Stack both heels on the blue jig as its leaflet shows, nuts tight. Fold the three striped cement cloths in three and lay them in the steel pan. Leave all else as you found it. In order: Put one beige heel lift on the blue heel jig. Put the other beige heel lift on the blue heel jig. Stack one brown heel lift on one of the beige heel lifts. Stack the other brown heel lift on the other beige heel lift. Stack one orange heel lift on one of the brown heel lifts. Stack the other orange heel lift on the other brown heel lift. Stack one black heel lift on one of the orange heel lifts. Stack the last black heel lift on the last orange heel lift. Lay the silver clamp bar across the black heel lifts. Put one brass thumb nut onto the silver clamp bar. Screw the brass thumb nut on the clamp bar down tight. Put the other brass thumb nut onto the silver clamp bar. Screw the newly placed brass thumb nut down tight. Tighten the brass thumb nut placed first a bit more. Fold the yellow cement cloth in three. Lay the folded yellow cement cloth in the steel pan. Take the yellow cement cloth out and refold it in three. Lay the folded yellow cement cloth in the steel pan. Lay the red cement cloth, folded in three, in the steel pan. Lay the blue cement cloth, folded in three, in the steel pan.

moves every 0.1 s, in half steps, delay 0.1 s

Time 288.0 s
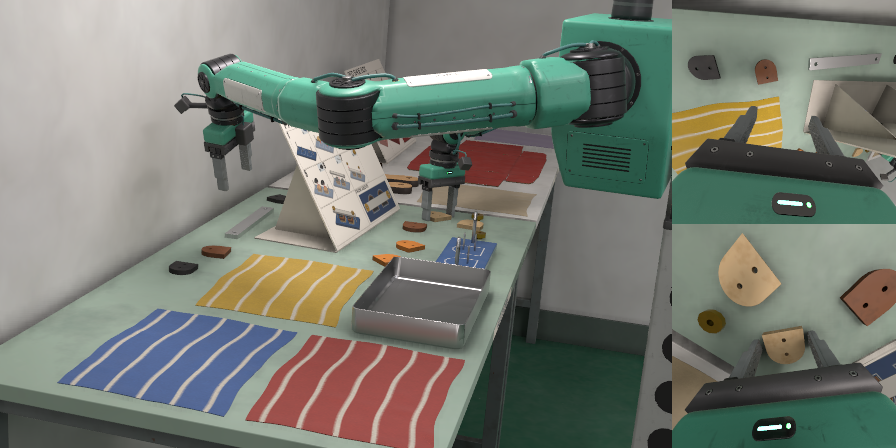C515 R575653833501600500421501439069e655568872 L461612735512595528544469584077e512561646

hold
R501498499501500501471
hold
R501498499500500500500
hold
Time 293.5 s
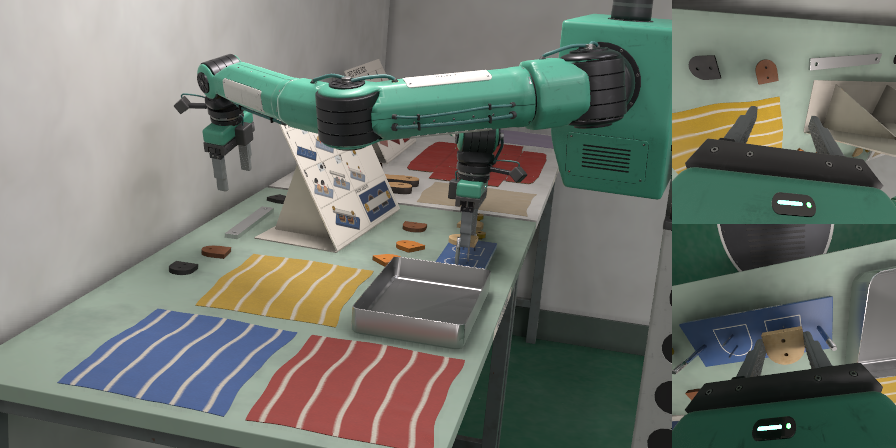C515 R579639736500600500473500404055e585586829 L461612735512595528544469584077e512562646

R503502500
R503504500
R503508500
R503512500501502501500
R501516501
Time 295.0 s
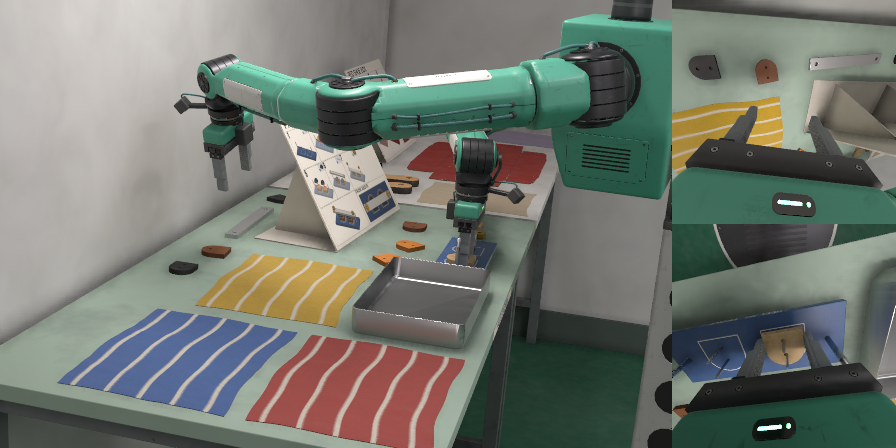C515 R579649736500600500472500404055e587591829 L461612735512595528544469584077e512562646

hold
R503498500500500500510
hold
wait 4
R501490501
R501478501
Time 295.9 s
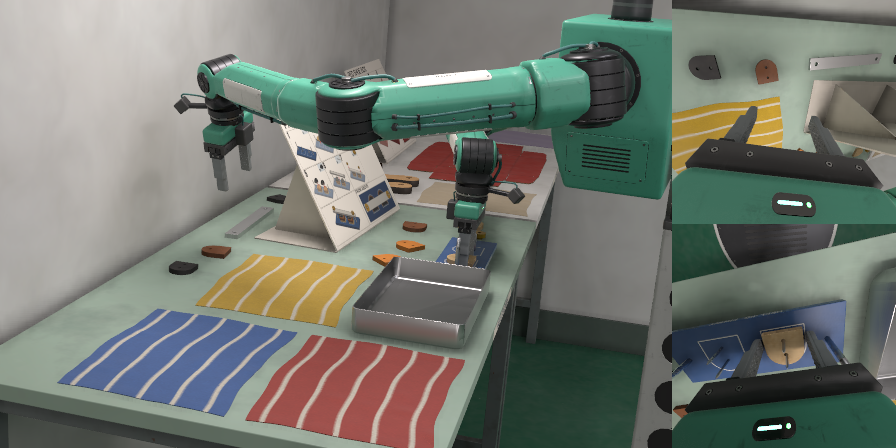C515 R579649736500600500472500404065e587590829 L461612735512595528544469584077e512562646

R501462501
R504446501
R507430507
R506422514500502500500
R508432524500510500500e503472523
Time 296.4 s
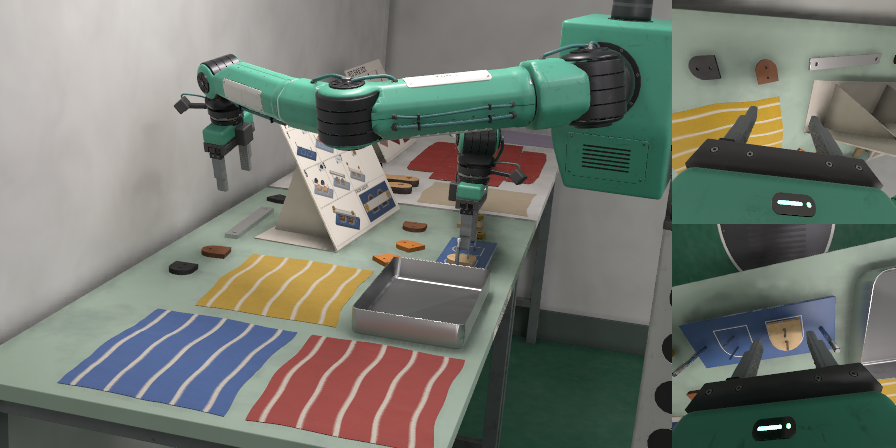C515 R579637736500600500472500404065e585585829 L461612735512595528544469584077e512562646

R511450535500518500503e518482533
R511470546501524499500e530488544
R511486552501530499500e540496548
R513496556500534500500
R511500558500536500500
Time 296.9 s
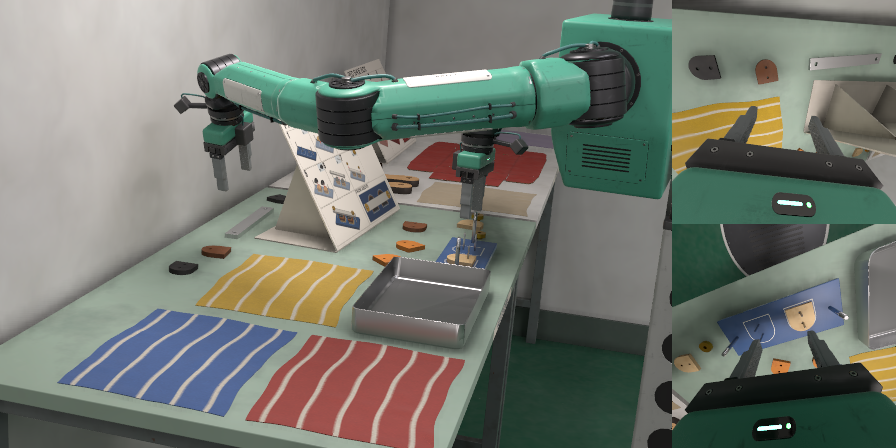C515 R581626748500600500453500412068e593580841 L461612735512595528544469584077e512562646

R511500558500536500500
R511500558500536500503
R511500558500536500500
R510498556500534500500
R511498558500536500500
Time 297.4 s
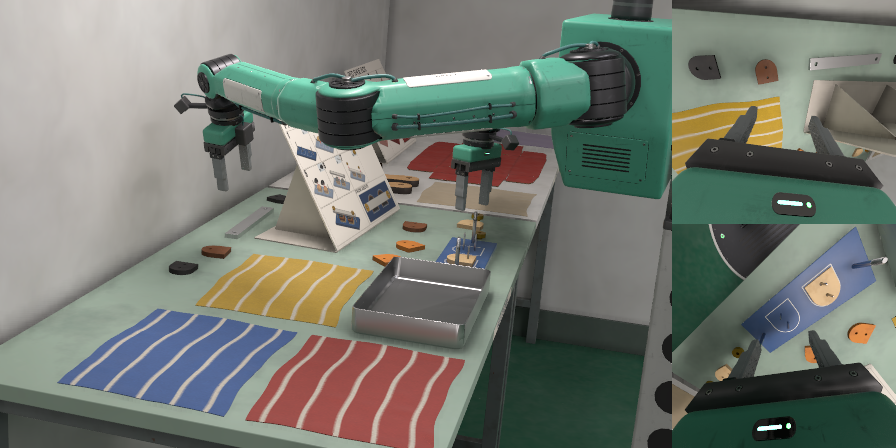C515 R584626762500600500429500430071e605579852 L461612735512595528544469584077e512562646

R511498558501536501500
R510498556501536501500
R510498556500534500503
R513500556500534500500
R511500558500536500500
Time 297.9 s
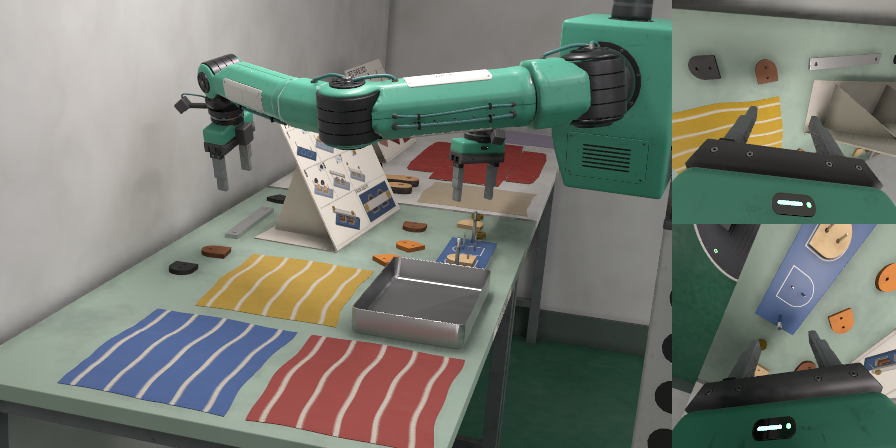C515 R586626777500600500410500457071e623577863 L461612735512595528544469584077e512562646

R510498556500536500500
R510500556500536500500
R511504558500536500500
R511512558500534500500
R512522561501534501500
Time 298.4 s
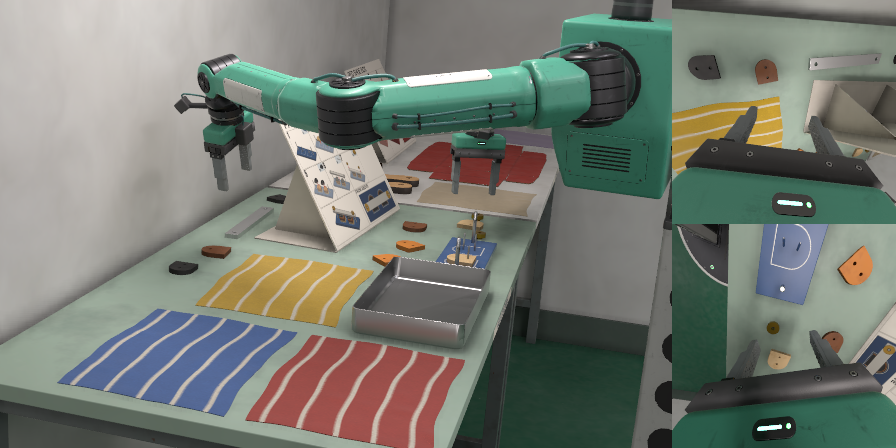C515 R589627794500600499400500492074e645572870 L461612735512595528544469584077e512562646

R512534561501536501500
R513540562501536499500
R512542561500534500500
R510542559500534500500
R511538552501530501500
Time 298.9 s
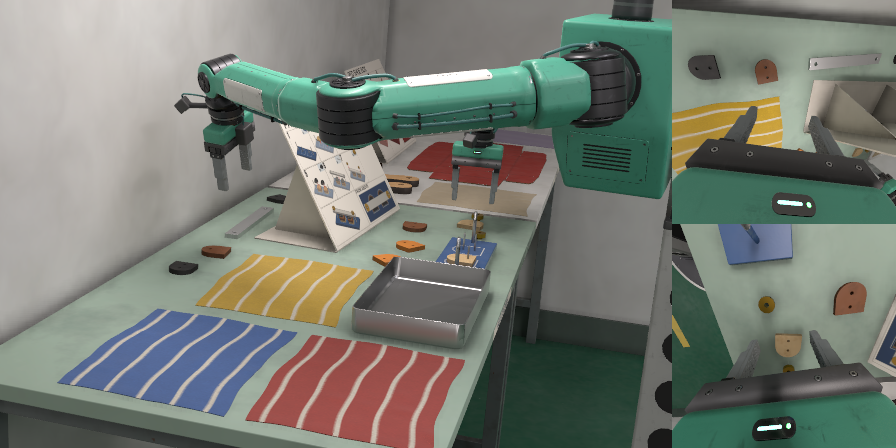C515 R591637810500600500403500525074e662569872 L461612735512595528544469584077e512562646

R508528538501522501500
R505516524500514500500
R503506511500506500500
hold
hold
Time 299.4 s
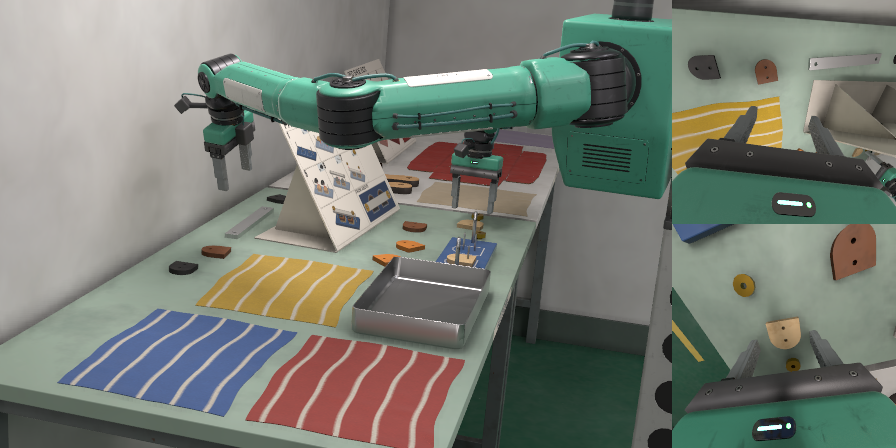C515 R593643818500600500408500539074e667568872 L461612735512595528544469584077e512562646

hold
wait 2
R500498494
hold
R500498497
hold
